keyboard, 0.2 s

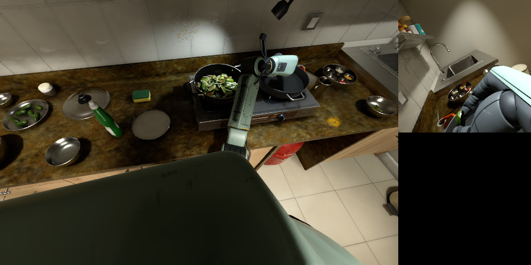R 386 427 668, 32 43 85, 95 -6 -32, 8, tips 19 37 149, 21 76 151, 8 53 82, -14 49 73. Base. Head 76 58. Camera 1526, 0 85 53, 100 0 0

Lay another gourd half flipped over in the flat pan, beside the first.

> d31 f13 w33 i3 j2 x8
